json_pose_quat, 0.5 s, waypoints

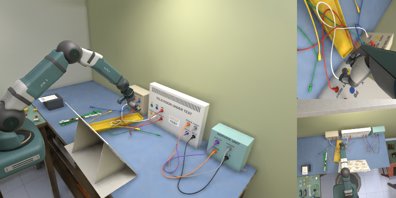R 725 8 117, 41 -58 -71, 35 82 -46, 8, tips 17 31 106, 18 63 108, 7 44 75. Base. Camera 16 -795 720, 63 65 -43, 73 -68 5
{"arm": {"position": [0.725, 0.008, 0.117], "rotation": [0.259, 0.109, 0.917, -0.283], "gripper": 0.008, "thumb": [0.017, 0.031, 0.106], "index": [0.018, 0.063, 0.108], "middle": [0.007, 0.044, 0.075]}, "base": [0.000, 0.000, 0.000]}

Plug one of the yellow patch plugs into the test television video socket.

{"arm": {"position": [0.684, 0.010, 0.118], "rotation": [0.185, 0.368, 0.893, -0.183], "thumb": [0.017, 0.030, 0.107], "middle": [0.007, 0.044, 0.074]}}
